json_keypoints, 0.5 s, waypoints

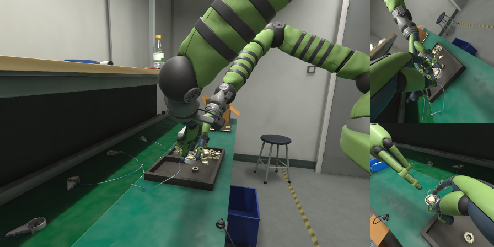R 630 76 103, -24 50 -83, 92 40 -2, 0, tips 19 66 142, 23 111 144, 5 24 78. L 677 197 142, 33 -20 -92, 17 97 -15, 0, tips 21 -67 141, 24 -107 144, 5 -25 78. Camera 538 704 345, 24 -95 -22, -97 -25 2
{"right": {"points": [658.4, 16.0, 203.0, 620.6, 72.3, 103.4, 639.0, 80.2, 103.0], "thumb": [19.0, 66.1, 141.7], "index": [22.8, 111.2, 143.7], "middle": [5.0, 24.4, 78.0]}, "left": {"points": [637.5, 221.1, 252.4, 679.1, 206.8, 140.3, 675.6, 187.3, 143.3], "thumb": [20.5, -66.9, 141.4], "index": [23.5, -107.3, 143.6], "middle": [5.1, -24.8, 77.8]}}

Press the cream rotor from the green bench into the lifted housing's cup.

{"right": {"points": [730.4, 55.4, 200.1, 698.8, 115.0, 100.5, 717.8, 121.1, 100.1], "thumb": [20.0, 74.0, 138.1], "index": [22.0, 99.0, 145.9], "middle": [5.0, 23.7, 78.7]}, "left": {"points": [595.9, 315.0, 296.0, 637.3, 300.8, 183.8, 633.8, 281.3, 186.8], "thumb": [20.2, -67.1, 140.9], "index": [23.5, -107.4, 143.6], "middle": [5.1, -24.8, 78.5]}}
